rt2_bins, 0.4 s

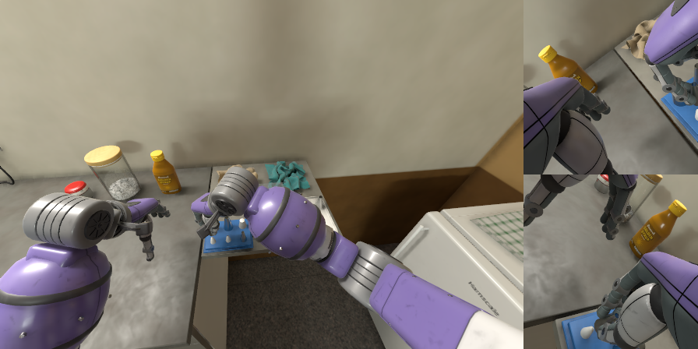R 420 99 985, 0 0 -100, 70 71 0, 7, tips 14 35 125, 24 55 126, 6 59 125, -10 42 58. L 401 220 1015, 0 -1 -100, -100 0 0, 96, tips 15 12 123, 21 -106 124, 4 -106 125, -13 -107 122. Base. Head -6 40. Camera 106 -8 1430, 76 -8 -64, -10 -100 0

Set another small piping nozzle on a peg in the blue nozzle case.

0 128 129 107 128 128 128 255 128 128 128 128 128 128 128 128 128 128 128 128 128 128 128 128 128 128 0 128 128 128 128 128 128 128 128 128 128 128 128 128 128 128 128 128
